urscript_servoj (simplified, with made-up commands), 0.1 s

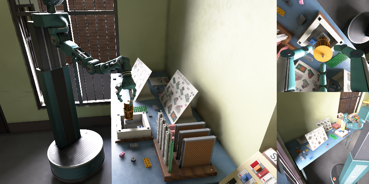R joints -6 57 58 -22 -81 -148, 696 18 990, 1 0 -100, -86 50 -1, 69, tips 0 -43 152, 37 22 152, -37 21 152. Torso joints 667. Base. Camera 1382 -765 1565, -55 71 -44, 79 61 -1
servoj([-0.0971, 0.9881, 1.0154, -0.3923, -1.4123, -2.5756])
rq_move(136)
set_thumb([0.000, -0.043, 0.152])
set_index([0.037, 0.022, 0.152])
set_middle([-0.037, 0.021, 0.152])
set_torso([0.667])
set_base([0.000, 0.000, 0.0000])

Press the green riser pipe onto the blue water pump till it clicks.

servoj([-0.0971, 1.0142, 1.0368, -0.3898, -1.4561, -2.5942])
rq_move(135)
set_thumb([0.000, -0.042, 0.152])
set_middle([-0.038, 0.021, 0.153])
set_base([0.000, 0.000, 0.0001])
